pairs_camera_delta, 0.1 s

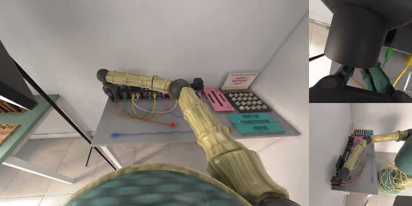R -322 -31 858, 0 62 79, 100 -3 2, 19. Base. Camera 644, 0 -71 -71

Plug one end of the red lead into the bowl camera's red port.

position x=-1 y=-4 z=+3 rotation rx=+0.2 ry=+0.0 rz=+0.0 grip=-19 | base forward=+0 left=+0 turn_left=+0.0
